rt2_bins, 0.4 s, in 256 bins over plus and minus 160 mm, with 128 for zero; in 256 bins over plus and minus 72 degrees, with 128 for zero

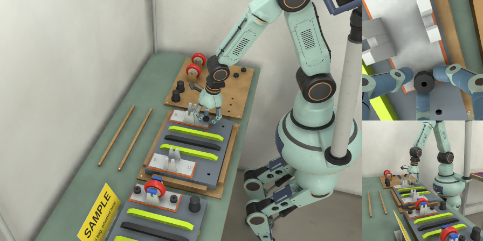R 353 18 55, 11 -5 -99, -88 -47 -7, 28, tips 0 -21 146, 20 11 147, -18 11 146. Base. Camera 384 1141 1074, 5 -73 -68, -100 -7 1

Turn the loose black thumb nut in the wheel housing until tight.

0 128 128 128 124 130 169 198 128 126 129 128 128 128 127 127 129 128 128 128
